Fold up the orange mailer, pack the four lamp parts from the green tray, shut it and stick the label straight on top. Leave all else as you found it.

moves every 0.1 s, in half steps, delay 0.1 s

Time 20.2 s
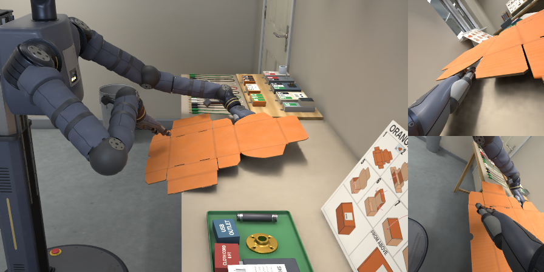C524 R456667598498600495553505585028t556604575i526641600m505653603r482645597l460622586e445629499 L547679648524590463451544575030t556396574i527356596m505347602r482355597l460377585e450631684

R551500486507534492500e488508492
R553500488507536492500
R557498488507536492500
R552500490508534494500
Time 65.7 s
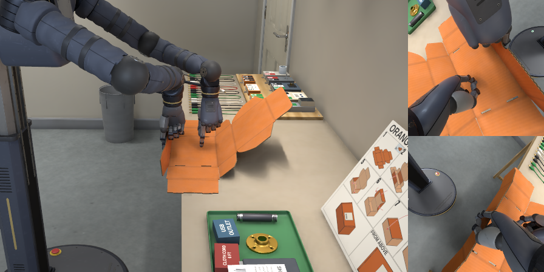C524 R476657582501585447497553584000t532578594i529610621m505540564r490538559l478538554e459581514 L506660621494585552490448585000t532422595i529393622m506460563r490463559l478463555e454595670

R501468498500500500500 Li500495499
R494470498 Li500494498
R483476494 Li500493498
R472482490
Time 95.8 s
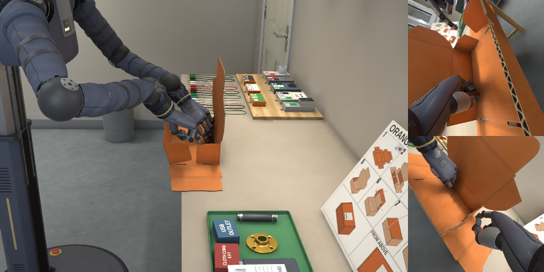C524 R488647557501600500590499544000t532578594i529610621m505540564r490538559l478538554e427584477 L506667624543587524452500588000t517443621i519429624m501442630r488446621l477444609e422613692

R454492438508516484500
R440504441510518476500
R438510447508518475500
R445510456507516479500
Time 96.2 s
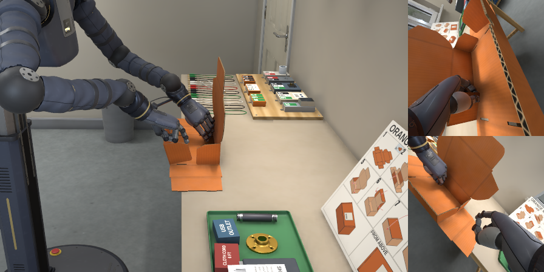C524 R475643542516599505593483532000t532578594i529610621m505540564r490538559l478538554e404574464 L506667624543587524452500588000t517443621i519429624m501442630r488446621l477444609e422613692

R467508474507510486500
R491506490
R507506498
hold
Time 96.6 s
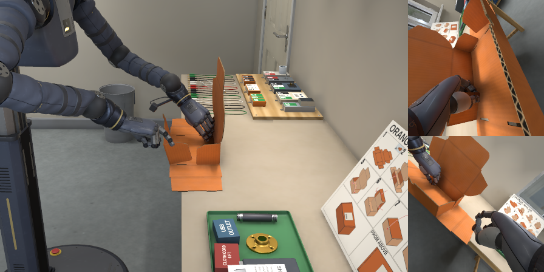C524 R468643537526596508593473526000t532578594i529610621m505540564r490538559l478538554e398571462 L506667624543587524452500588000t517443621i519429624m501442630r488446621l477444609e422613692

hold
hold
hold
R510504501
hold
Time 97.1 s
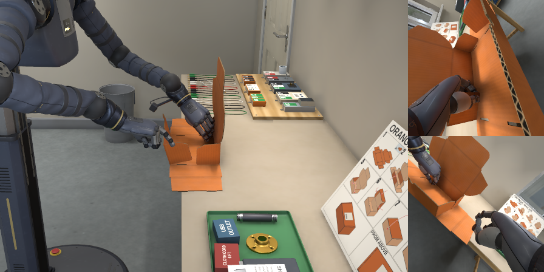C524 R469643537525596507593473526000t532578594i529610621m505540564r490538559l478538554e399571462 L506667624543587524452500588000t517443621i519429624m501442630r488446621l477444609e422613692

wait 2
Rt500498503i499500500m500500501
Rt499483517i497499501m500499514r500499503l500499501
Rt493450532i495497502m500513543r500498527l502496517
Rt488424527i494496503m499547557r497530559l499509543
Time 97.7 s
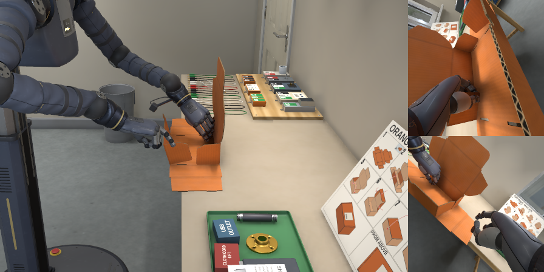C524 R469643537525596507593473526000t532569605i527610622m505538573r490537561l478537556e399571462 L506667624543587524452500588000t517443621i519429624m501442630r488446621l477444609e422613692

Rt486433512i495497502m499558543r497561557l495545551
Rt488455497m499547517r498564532l492565531
Rm499525501r500542504l496555504
Rm500513499r500519497l498528493
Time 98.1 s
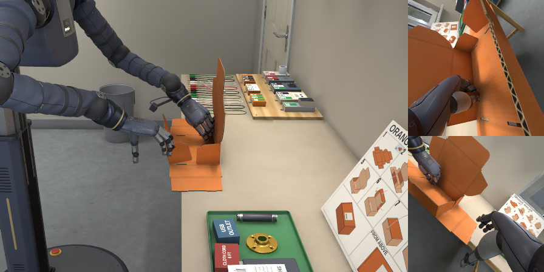C524 R469643537525596507593474526093t517493625i521606624m504596626r488595624l473587609e399571462 L506667624543587524452500588000t517443621i519429624m501442630r488446621l477444609e422613692

Rr500508498l500511495
Rt500501500i500499500m500499500r500501499l500501499
R501516498501502492500t500509501i500491501m500488500r500490500l500491504
R492536497504504476500t500515501i500487501m500487500r500487500l500493504e485522506
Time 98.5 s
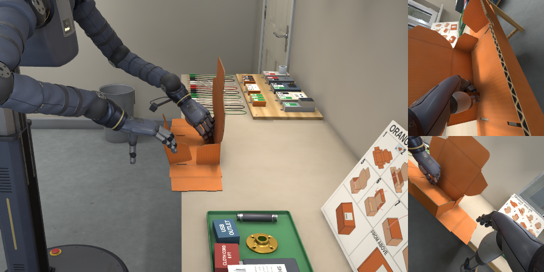C524 R469644537526596507593473526096t515489623i521605624m504603625r488605621l472602603e399571462 L506667624543587524452500588000t517443621i519429624m501442630r488446621l477444609e422613692

R485548499507506467500t500507501i500494501m500500501r500493500e475540511
R483552500510504465500t500515501i500492501m500498500r500494500l500496502e471550516
R485552501508504465500t500503500i500496500m500496500l500499500
R489550501509504463500t500514500i500493500m500495499l500497501
